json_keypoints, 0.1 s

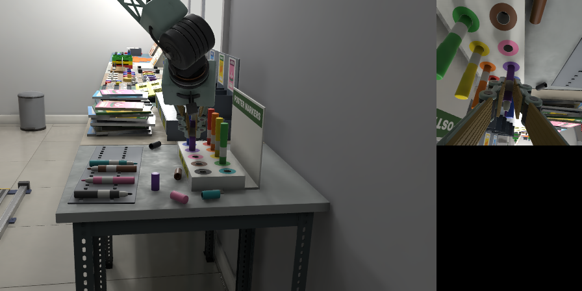R 973 -224 104, 14 70 -70, -98 19 0, 16. Base. Camera 823 -1379 388, 18 94 -27, 98 -18 4
{"arm": {"points": [956.9, -307.3, 188.6, 991.3, -227.3, 104.1, 955.6, -220.3, 104.0]}, "base": [0.0, 0.0, 0.000]}

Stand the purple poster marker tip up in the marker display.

{"arm": {"points": [957.1, -307.2, 182.8, 983.4, -225.8, 98.1, 963.5, -221.9, 98.0]}, "base": [0.0, -0.1, 0.000]}
